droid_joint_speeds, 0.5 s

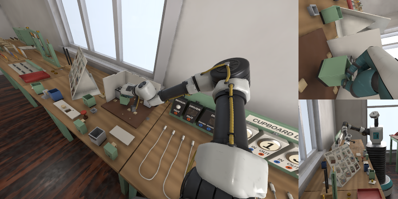R joints -21 118 115 3 -26 76, 583 -375 109, 43 -40 -81, 85 49 21, 0, tips 15 41 124, 16 55 125, 6 44 66, -10 40 59, -21 40 53. Torso joints 199. Base. Head -45 30. Camera 145 -69 503, 51 -61 -60, -70 -71 13

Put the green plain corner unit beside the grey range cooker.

[0.02, -0.03, -0.05, 0.09, 0.02, -0.08, 1.00, 0.000, 0.000, 0.000, 0.000, 0.000, 0.000, 0.000, 0.000, -0.005, -0.002, 0.004, -0.005, -0.001, 0.004, -0.004, 0.000, 0.000, 0.000, 0.000, 0.00, 0.00]
